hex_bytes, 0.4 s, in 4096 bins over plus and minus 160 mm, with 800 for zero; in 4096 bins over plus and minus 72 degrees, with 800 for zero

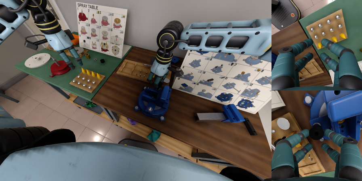R 106 360 297, 0 100 0, -66 0 -75, 28, tips 19 -22 131, 19 22 131, -19 19 130, -19 -18 131. L -277 272 335, 0 100 0, -66 0 75, 16, tips 19 17 131, 19 -16 131, -19 -16 131, -19 16 131. Base. Camera 454, 0 83 56, 100 0 0

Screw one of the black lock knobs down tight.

80779F8078057FEA7EEA08018D67AA8006B075980069075280097374C800800800800800800DB3800800800800800800800800800800800800800800800
